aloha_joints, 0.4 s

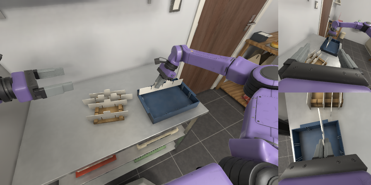R joints 112 56 58 81 109 86 -106, 559 -281 124, -3 49 -87, 100 7 0, 7. L joints 164 -14 -18 118 130 -106 88, 500 120 338, 34 -91 -25, -93 -35 3, 94. Torso joints 711. Base. Camera 125 -25 605, 64 -22 -74, -32 -95 0
[2.864, -0.251, -0.316, 2.057, 2.268, -1.852, 1.532, 1.00, 1.957, 0.973, 1.017, 1.414, 1.901, 1.502, -1.845, 0.07, 0.711, 0.000, 0.000, 0.000]

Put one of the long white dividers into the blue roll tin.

[2.864, -0.251, -0.317, 2.058, 2.267, -1.853, 1.532, 1.00, 2.000, 0.969, 0.982, 1.413, 1.827, 1.541, -1.852, 0.00, 0.711, 0.000, 0.000, 0.000]
